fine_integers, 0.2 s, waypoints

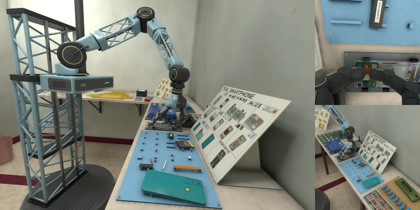R 633 101 27, -3 -1 -100, -98 -22 3, 7, tips 0 -17 158, 30 116 164, 0 13 160, -30 116 164. Camera 740 -684 314, -25 94 -22, 96 27 6
63280,10147,2684,24303,-19451,-246,679,0,-1700,15775,3034,11589,16372,0,1310,15995,-3034,11578,16419

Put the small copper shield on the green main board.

63313,10193,2532,24346,-19493,-219,439,0,-1628,15685,3034,11556,16396,0,1185,15924,-3034,11570,16427
